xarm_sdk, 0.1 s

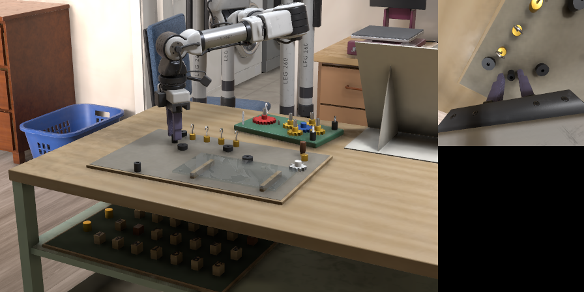R 764 46 34, 0 1 -100, 71 71 0, 28. Base. Camera 2374 796 604, -88 -34 -32, -36 93 -1
arm.set_servo_cartesian([764.5, 46.2, 33.8, 179.8, -0.3, 134.9])
arm.set_gripper_position(218)
base.move(0.0, 0.0, 0.0)

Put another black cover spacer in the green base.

arm.set_servo_cartesian([764.7, 46.2, 28.1, 179.8, -0.2, 134.9])
arm.set_gripper_position(1)
